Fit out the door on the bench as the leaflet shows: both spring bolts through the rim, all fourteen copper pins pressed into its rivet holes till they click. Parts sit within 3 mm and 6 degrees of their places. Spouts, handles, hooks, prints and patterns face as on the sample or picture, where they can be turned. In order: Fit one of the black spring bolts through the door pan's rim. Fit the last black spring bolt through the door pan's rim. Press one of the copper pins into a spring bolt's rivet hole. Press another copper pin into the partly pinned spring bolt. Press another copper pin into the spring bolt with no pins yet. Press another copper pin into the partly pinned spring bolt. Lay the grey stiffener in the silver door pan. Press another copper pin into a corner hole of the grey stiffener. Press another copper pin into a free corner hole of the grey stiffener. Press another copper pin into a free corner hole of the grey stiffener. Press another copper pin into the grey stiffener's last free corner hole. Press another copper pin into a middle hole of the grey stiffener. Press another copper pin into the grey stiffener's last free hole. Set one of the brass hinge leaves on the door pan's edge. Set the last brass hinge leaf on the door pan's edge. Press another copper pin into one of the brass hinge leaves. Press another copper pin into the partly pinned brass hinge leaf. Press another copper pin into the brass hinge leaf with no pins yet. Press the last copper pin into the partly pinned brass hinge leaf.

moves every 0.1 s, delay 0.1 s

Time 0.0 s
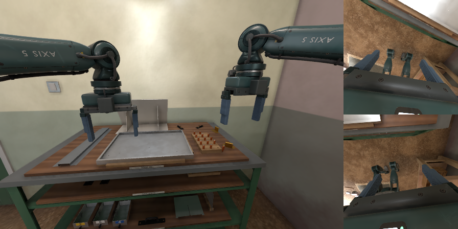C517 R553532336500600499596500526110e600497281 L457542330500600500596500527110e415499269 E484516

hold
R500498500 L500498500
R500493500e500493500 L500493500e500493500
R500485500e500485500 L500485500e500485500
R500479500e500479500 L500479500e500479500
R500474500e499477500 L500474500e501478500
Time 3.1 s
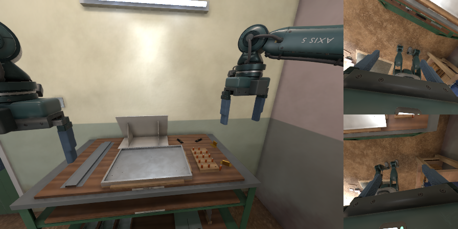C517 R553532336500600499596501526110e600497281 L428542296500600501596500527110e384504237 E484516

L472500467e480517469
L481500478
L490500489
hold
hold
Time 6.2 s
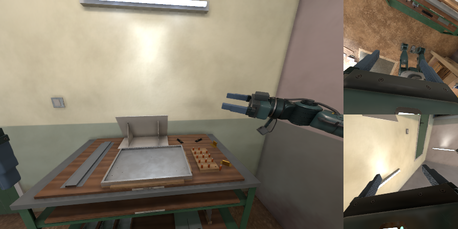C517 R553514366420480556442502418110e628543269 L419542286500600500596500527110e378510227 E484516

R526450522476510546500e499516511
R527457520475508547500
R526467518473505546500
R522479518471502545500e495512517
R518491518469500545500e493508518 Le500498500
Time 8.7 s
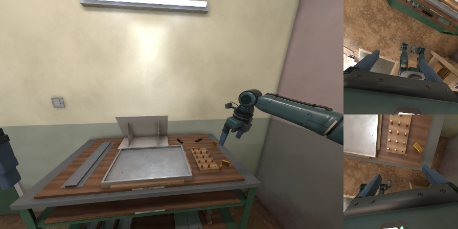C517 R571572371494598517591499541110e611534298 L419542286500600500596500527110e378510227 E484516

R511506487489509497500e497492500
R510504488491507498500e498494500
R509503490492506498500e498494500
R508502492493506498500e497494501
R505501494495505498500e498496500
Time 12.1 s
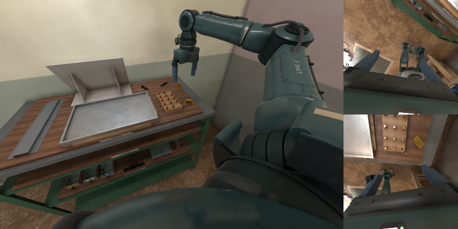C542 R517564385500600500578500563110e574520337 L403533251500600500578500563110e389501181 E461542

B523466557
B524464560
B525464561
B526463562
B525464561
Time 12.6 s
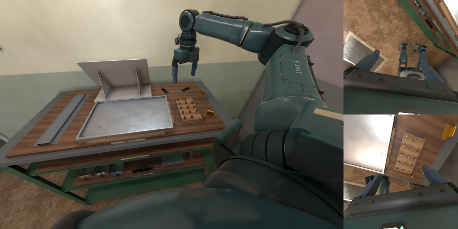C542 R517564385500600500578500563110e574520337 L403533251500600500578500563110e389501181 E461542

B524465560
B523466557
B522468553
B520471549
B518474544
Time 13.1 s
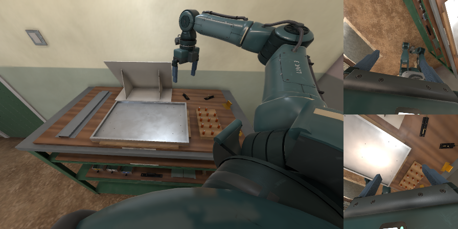C542 R517565385500600500578500563110e574520337 L403533251500600500578500563110e389500181 E461542

B515477538
B512481531
B509486523
B506491516
B503495508
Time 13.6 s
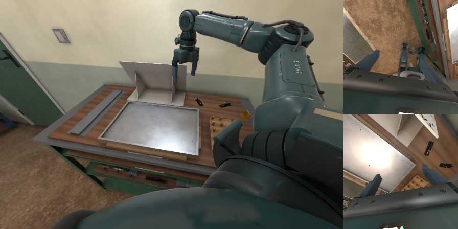C542 R517565385500600500578500563110e574520337 L403533251500600500578500563110e389500181 E461542

hold
hold
hold
hold
hold
R500498500
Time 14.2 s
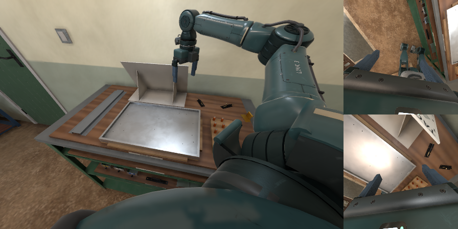C542 R517564385500600500578500563110e574520337 L403533251500600500578500563110e389500181 E461542

R499490502499504500500
R497481504497509501500
R496474505495518503500
R495471505492526504500
R495470505491530505500
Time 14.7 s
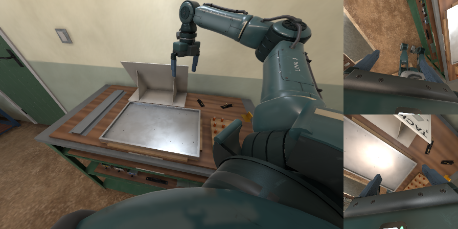C542 R516556387497600495588505546110e569516338 L403533251500600500578500563110e389500181 E461542

R494470505492531506500e487488500
R494470505493532507500e491488498
R494470506494532508500e493490498
R494470507495531509500e496492498
R493470508496531510500e499492497
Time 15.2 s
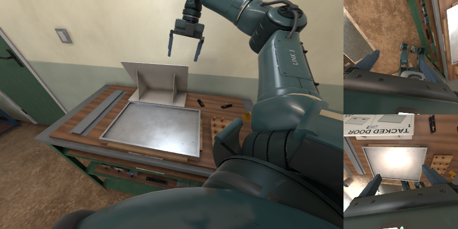C542 R512538391477597489596521483110e564510338 L403533251500600500578500563110e389500181 E461542

R493470509497531510500e501492496
R493470511498531510500e502492495
R493470513499531511500e504492495
R493471514501531511500
R492472517502532510500
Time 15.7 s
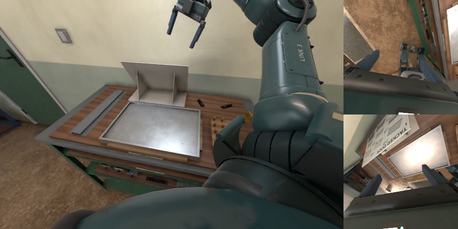C542 R508524396459591504570534437110e565506335 L403533251500600500578500563110e389500181 E461542

R491473519503532510500
R491475521504532509500
R491477523505531509500e497489494
R490479526507531508500e493487494
R490482528508531507500e489488496
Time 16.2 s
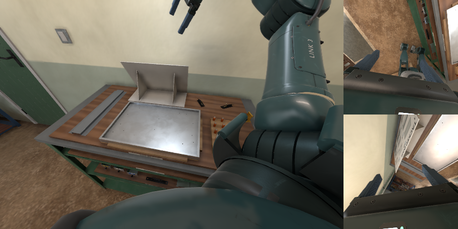C542 R504510407456582536518548414110e563501332 L403533251500600500578500563110e389500181 E461542

R490486530508531506500e483491500
R490489531508530505500e476494503
R490494527506522504500
R490497521504512502500
R495499513
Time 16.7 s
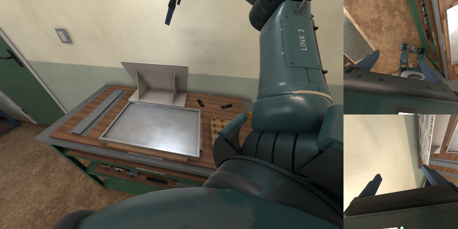C542 R498504422474573564473558423110e552498334 L403533251500600500578500563110e389500181 E461542

hold
R501500500500500500500
hold
hold
hold
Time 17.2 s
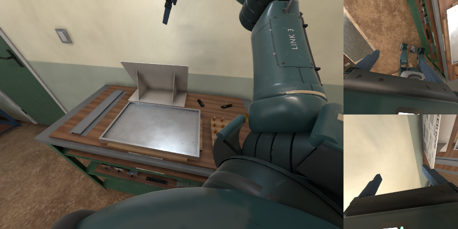C542 R498504425476572565471559424110e550498334 L403533251500600500578500563110e389500181 E461542

R510500499499499500460
R521500497499496499460
R532501494497490499460
R536501493495485498460
R537502493494483497460
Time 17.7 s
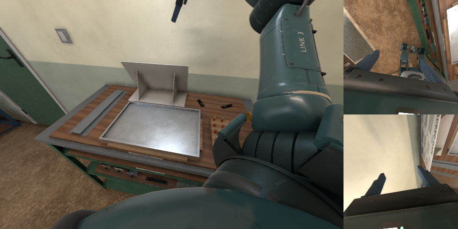C542 R511504422467576556486555418073e559500334 L403533251500600500578500563110e389500181 E461542

R537504492494482496460
R537507492494482496460
R537510492494483496460
R536514492494483495466
R534518493495482494500
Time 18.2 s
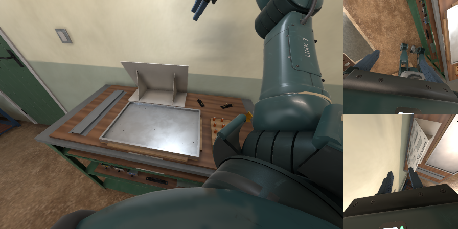C542 R529508418458583537514546413033e561503335 L403533251500600500578500563110e389500181 E461542

R531523493496482494500
R528528493496482494500
R524531494496483493500
R519534495497483493500e488510508
R515537495497482493500e488513509
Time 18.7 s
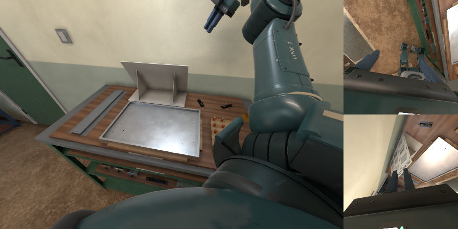C542 R543523414458589517546537420017e556507338 L403533251500600500578500563110e389500181 E461542

R513538496497482493500e499516507
R508538497498482493500e513517505
R506539498499483493500e519517504
R504539498499483493500
R502539498499482493500
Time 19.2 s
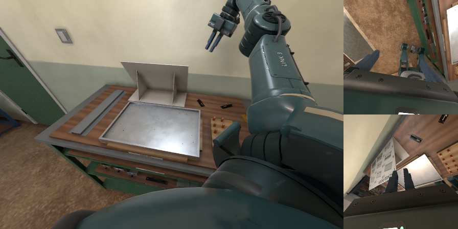C542 R548544413467594501574527438017e560516341 L403533251500600500578500563110e389500181 E461542

R501539499500482493500
R502540500501483493500
R502539499501483493500
R502539499502482493500
R502539500502482494500
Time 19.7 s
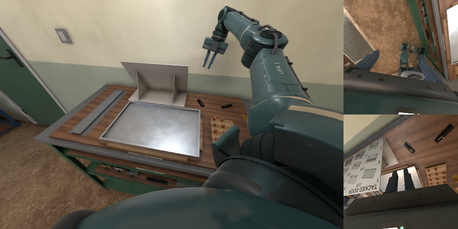C542 R549565412480598493593517467017e566525342 L403533251500600500578500563110e389500181 E461542

R502538501502483494500
R501538501503483494500
R502538501504483494500e508510500
R502539500504482494500e507508500
R501539501504483494500
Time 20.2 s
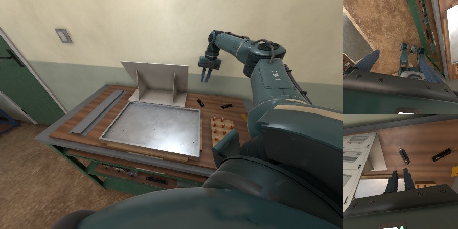C542 R550588412494600494600506503017e569531342 L403533251500600500578500563110e389500181 E461542

R501540501504483495500
R501540501504485496500
R501534501503491497500
R500526501501496499500
R500514501
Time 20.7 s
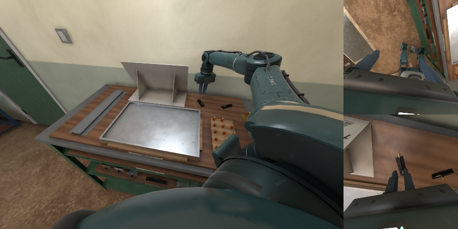C542 R550605413500600498598500521017e570537342 L403533251500600500578500563110e389500181 E461542

R500504500
hold
hold
R500500500
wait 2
R500510500
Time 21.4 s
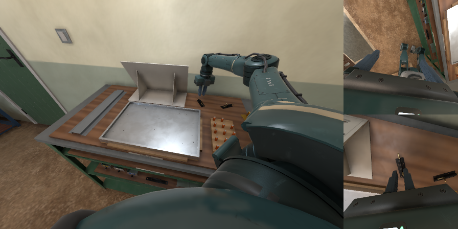C542 R550606413500600498598500521017e570538342 L403533251500600500578500563110e389500181 E461542

R500520501
R500525501
R500525500
R500521499
R500515500
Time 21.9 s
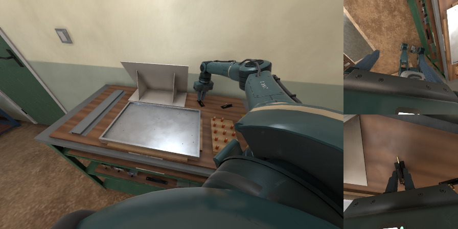C542 R550618412500600498598500521017e568543343 L403533251500600500578500563110e389500181 E461542

R500507501
R500502500
hold
hold
hold
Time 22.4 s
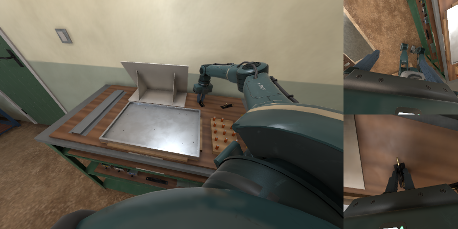C542 R550619413500600498598500521017e568544343 L403533251500600500578500563110e389500181 E461542

R500500500500500500483
hold
hold
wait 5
R500495500
R500487500e503491500
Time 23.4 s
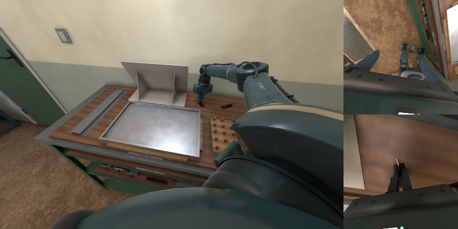C542 R550619412500600498598500521009e568543343 L403533251500600500578500563110e389500181 E461542

R500476500e504487498
R500467500e506486497
R498469494e512487494
R494478486500499500500
R490490477500497500500
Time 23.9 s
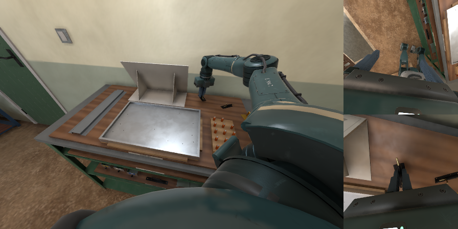C542 R550606411500600499598500521009e573536341 L403533251500600500578500563110e389500181 E461542

R484496472500495500500
R475499469500491500500
R465500466500488500500
R457500465499486500500e502496498
R453499466499486500500e494495503
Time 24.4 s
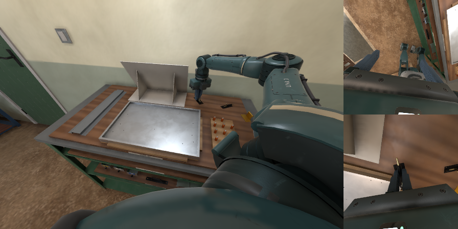C542 R537604395501600499593500536009e581535337 L403533251500600500578500563110e389500181 E461542

R452500468499486501500e488493506
R452501468500485501500
R451500469500485500500
R451500469499486500500
R451500470499486501500
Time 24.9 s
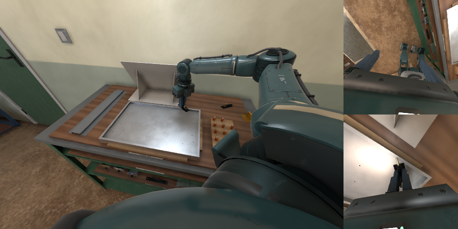C542 R511604378501600499581500559009e572533341 L403533251500600500578500563110e389500181 E461542

R452500469500486501500e470493510
R452500469500485500500e465493510
R452500470500486500500e462494509
R451500471499486500500e460495507
R451500471499486500500e457496505
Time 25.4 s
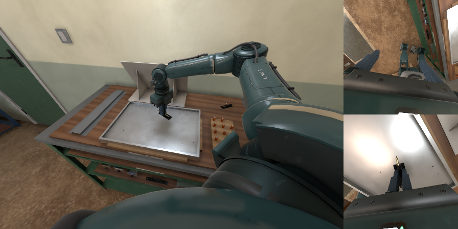C542 R485605362501600499562500578009e553530346 L403533251500600500578500563110e389501181 E461542

R450499472500486501500e455498503
R449499474500486501500e454499500
R448500476500485500500e451501497
R448500477500485500500e451504494
R448500479500486501500e449503490
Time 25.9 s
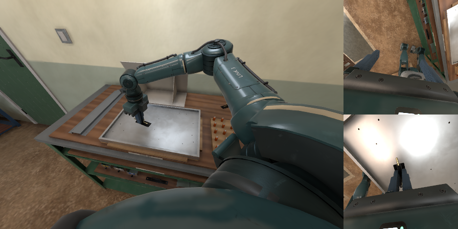C542 R458605348502600498539501592009e527530346 L403533251500600500578500563110e389500181 E461542

R448500481500487501500
R454500484500489500500
R465501488500493500500
R479500494
R492500498
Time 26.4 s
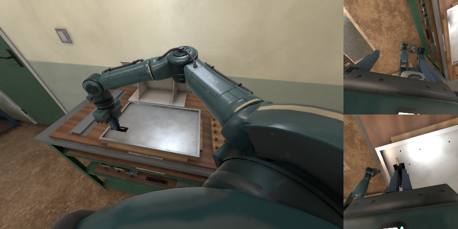C542 R434605340502600498521501598009e506533339 L403533251500600500578500563110e389500181 E461542

hold
R500500500
hold
hold
hold
R502506509
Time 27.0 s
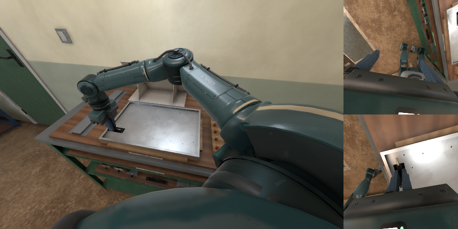C542 R433605340501600498521501598009e506533339 L403533251500600500578500563110e389500181 E461542

R503513516
R503519517
R502520513
R500519507
R497517503
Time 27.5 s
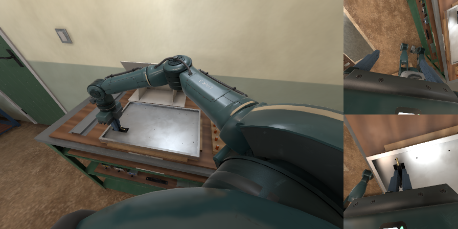C542 R435614346501600498521502598009e506539339 L403533251500600500578500563110e389500181 E461542

R493511502
R489504501500499500500e489502493
R488501501e488499492
R489500502e488502493
R491500502
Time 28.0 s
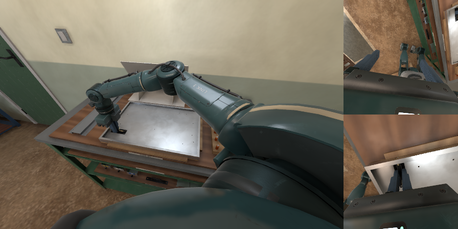C542 R430617347502600498521501598009e500541336 L403533251500600500578500563110e389500181 E461542

R492501502
hold
hold
hold
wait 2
R500501500500500500510
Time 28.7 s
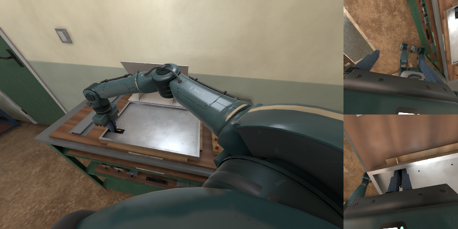C542 R427617348501600498520501598009e498542335 L403533251500600500578500563110e389500181 E461542

R500501500500500500508
hold
hold
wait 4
R500496500
R500489500
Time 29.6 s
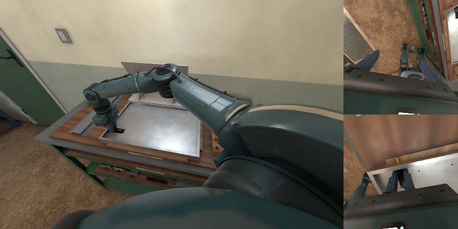C542 R428616348501600498520501598017e498542335 L403533251500600500578500563110e389500181 E461542

R500478501
R502470501
R508471502
R518480505
R527490509500498500500e527488514
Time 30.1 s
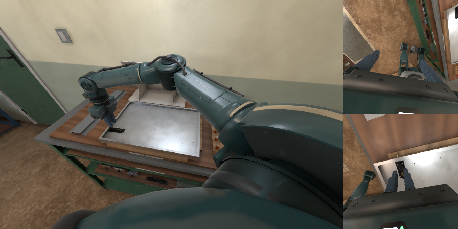C542 R431604349501600499520501598017e503535338 L403533251500600500578500563110e389500181 E461542

R532496511500497500500e530489514
R538499513500496500500
R546500515500496500500
R552500517500495500500
R553500517500495500500e550496510
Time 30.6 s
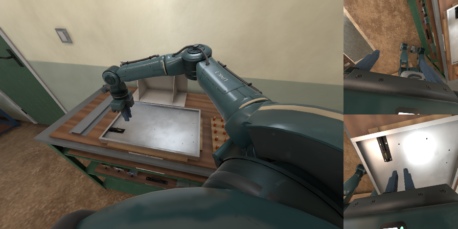C542 R453603356501600499513501599017e525531346 L403533251500600500578500563110e389500181 E461542

R553500517500495499500e549496506
R553500517500495499500e547499503
R553501517500495500500e548502500
R553500518500495500500e549501496
R553500518500495499500e545503494
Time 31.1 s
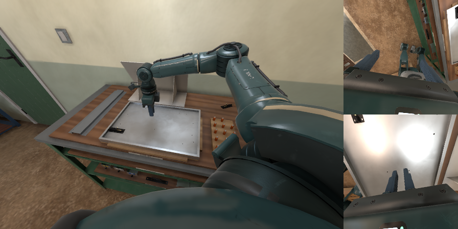C542 R482603365500600499504501600017e552531346 L403533251500600500578500563110e389500181 E461542

R553500517500495499500e545505491
R553500517500495500500e542505489
R553500517500495500500e541504486
R553500518500495499500
R554500517500495499500
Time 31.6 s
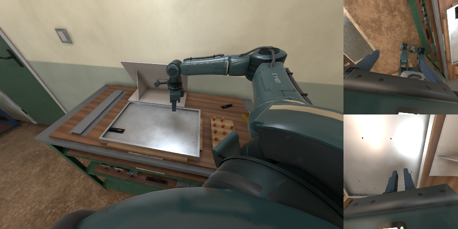C542 R510603374500600498494502600017e575534340 L403533251500600500578500563110e389500181 E461542

R553500518501495500500
R553500517501495500500
R553500517500495499500
R553500517500495499500
R554500517500495499500
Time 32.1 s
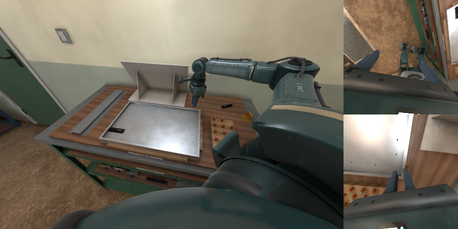C542 R538603383500600499485501599017e591539330 L403533251500600500578500563110e389500181 E461542

R554500517500495500500
R553500517500495500500
R553500517500494499500
R553500517500494499500
R553500517500495500500
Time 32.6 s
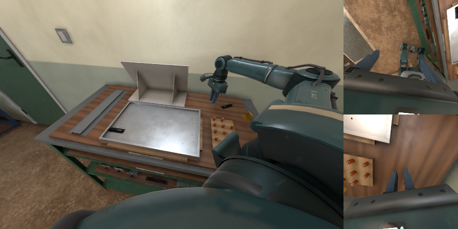C542 R567603392500600498475502597017e597542324 L403533251500600500578500563110e389500181 E461542

R550501516500495500500
R544500514501496499500
R536501512501497499500
R530502510500497499500
R523504508
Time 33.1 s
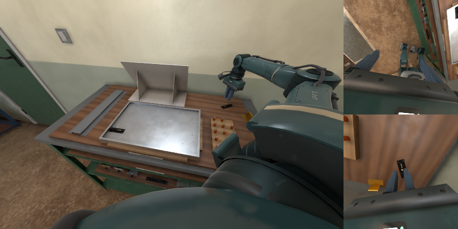C542 R589603399499600498468502595017e596542325 L403533251500600500578500563110e389500181 E461542

R517508506
R512508504501499500500
R505504502
hold
hold
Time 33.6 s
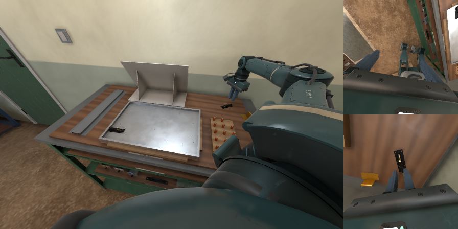C542 R594606400499600499467501594017e595542326 L403533251500600500578500563110e389500181 E461542

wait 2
R500509502
R501519503
R501525502
R500526501
R499522500
